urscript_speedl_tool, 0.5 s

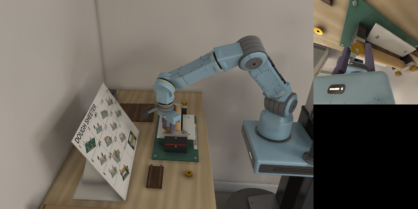R 31 656 950, 0 100 0, -59 0 81, 38. Base. Camera 783, 0 50 87, 100 1 0

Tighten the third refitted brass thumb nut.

speedl(in_tool([0.032, -0.020, 0.000, 0.00, 0.00, -2.24]), a=5)
rq_move(120)
set_base([0.000, 0.000, 0.000])
